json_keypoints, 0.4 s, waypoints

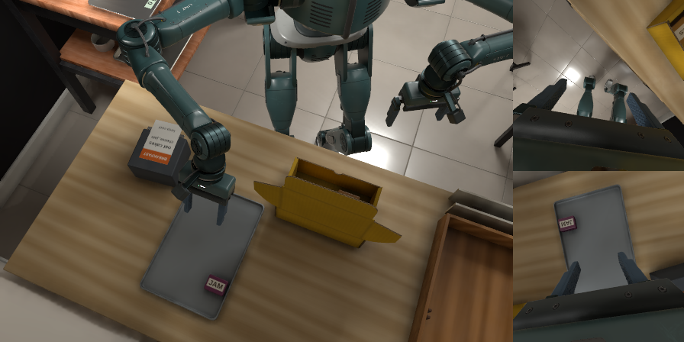R 559 -397 114, 36 -21 -91, -49 -87 1, 69. L 399 119 146, 0 0 -100, 0 -100 0, 110. Base. Camera 878 -299 1014, -41 3 -91, 12 99 -2
{"right": {"points": [516.0, -371.8, 223.7, 580.7, -358.1, 114.1, 536.6, -435.8, 114.7]}, "left": {"points": [398.9, 119.3, 265.8, 399.0, 54.3, 145.8, 398.9, 184.3, 145.8]}, "base": [0.0, 0.0, 0.000]}

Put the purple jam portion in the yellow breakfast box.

{"right": {"points": [629.4, -353.8, 192.3, 695.4, -340.8, 83.3, 650.6, -418.1, 83.6]}, "left": {"points": [399.2, 119.5, 265.5, 399.2, 54.5, 145.5, 399.1, 184.5, 145.5]}, "base": [-0.1, -0.1, 0.000]}
